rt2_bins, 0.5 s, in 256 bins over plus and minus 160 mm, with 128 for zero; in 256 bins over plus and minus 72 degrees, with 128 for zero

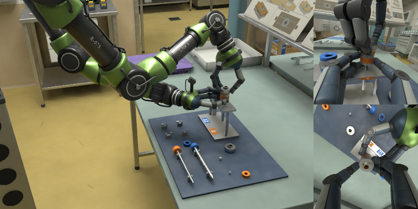R 643 -254 203, 0 1 -100, -49 87 1, 26, tips 0 -22 145, 12 21 146, -12 21 146. L 636 -247 164, 89 -45 0, -45 -89 -1, 21, tips 0 24 145, 12 -19 146, -12 -9 146. Base. Camera -81 -1025 735, 43 75 -50, 86 -51 -2

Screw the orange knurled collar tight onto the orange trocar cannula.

0 128 128 127 128 128 129 193 128 120 130 128 135 130 128 134 129 128 128 128 128 128 128 243 128 128 128 128 128 128 128 128 128 128 128 128
